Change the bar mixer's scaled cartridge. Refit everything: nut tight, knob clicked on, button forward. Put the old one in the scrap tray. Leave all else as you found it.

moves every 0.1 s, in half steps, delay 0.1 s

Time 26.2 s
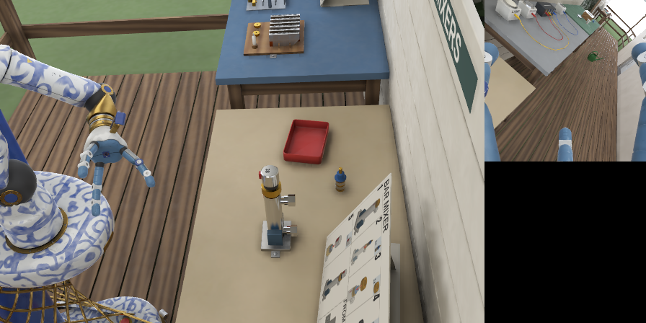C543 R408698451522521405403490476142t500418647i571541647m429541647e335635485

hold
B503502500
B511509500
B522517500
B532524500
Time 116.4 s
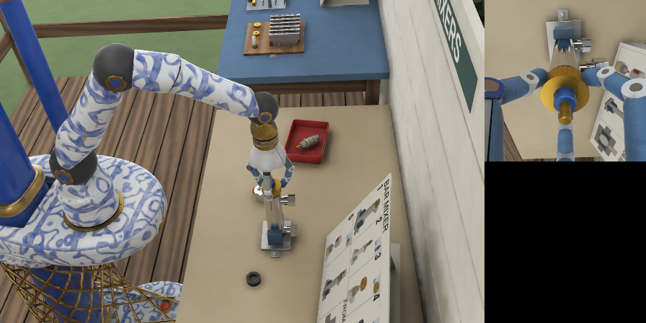C543 R487755501500600500573500432043t500471646i525515646m474515646e418650489

R497496501501616498500
R499496502500616500500
R499496502502616501500
R497496501501616498500
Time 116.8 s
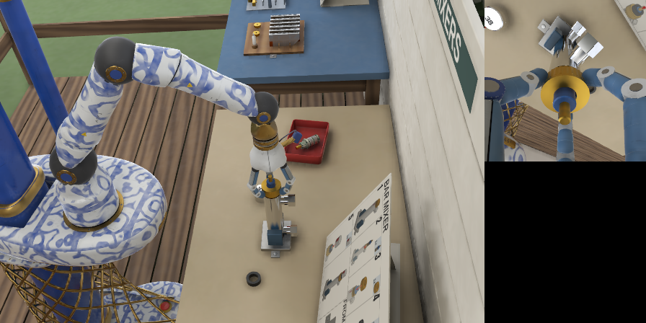C543 R487755500499600500498500400043t500471646i525515646m474515646e418649495

R497496501501610498500
R499496502500584500500
R499496502500556500500
R498496503500542500500i474484486m526482485
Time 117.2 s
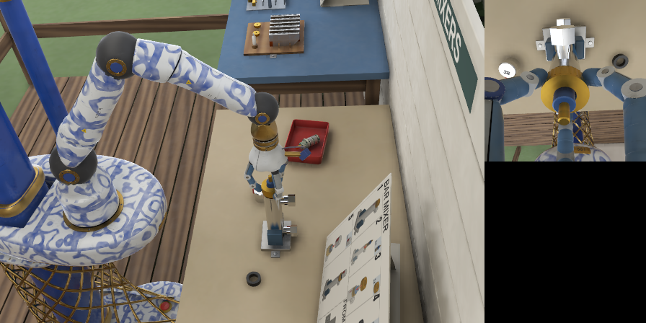C543 R487755500499600500435500424043t500471646i525515646m474515646e418649499

R498496503500538500500e497498501
R499496502500538500500i474485486
R499496502501538498500m525481485
R499496502501538498500
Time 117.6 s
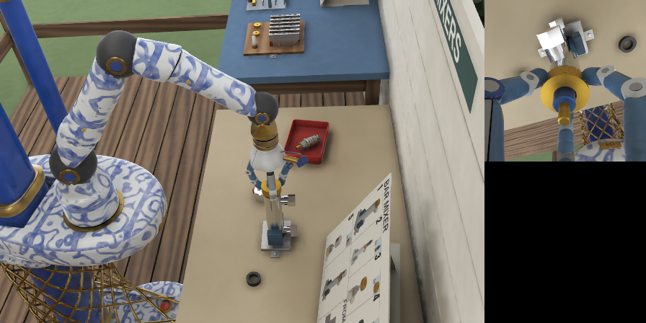C543 R487755500500600500416500446043t500471646i526514646m475516646e418649500

R499494502500538500500
R499494502500538500500
R499496502500536500500i472486485m524480485
R499496502500528500500
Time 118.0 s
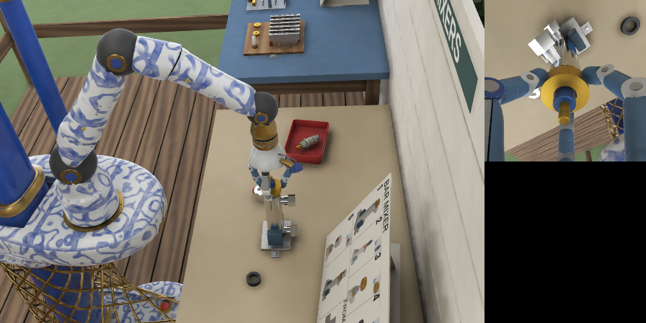C543 R487755500500600500405500470043t500470646i527513646m476517646e417649502

R499494502500520500500i470488485m523479485
R500500500500500500500
hold
Ri470489485m522477485
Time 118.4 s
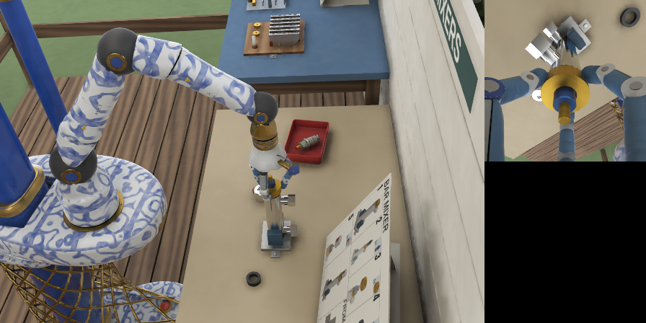C543 R487756500500600500402500478043t500471646i527512646m476517646e417649503

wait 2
R499498502500500500500t500519492i474488487m523482487
Rt500509497i487495496m510490496
R500498500500500500500t500499500i500500501m500500501
R500496500i501501500m499500500
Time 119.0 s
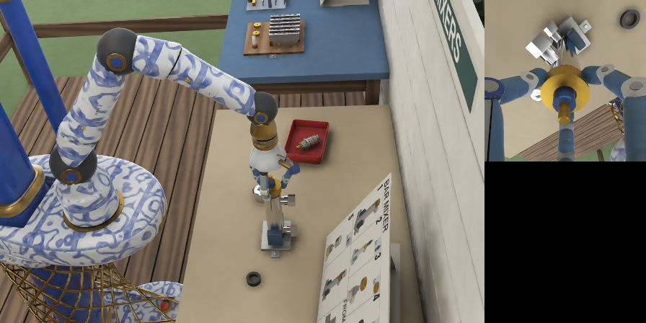C543 R487755500500600500403500476043t500470646i527513646m476516646e417649503

R500482500500500500500t500499500i501501500m498501500
R500464500t500499500i501501499
R498432499500502500500t500497499i502502499m497501499
R493412492t500499500i501502500m499500500
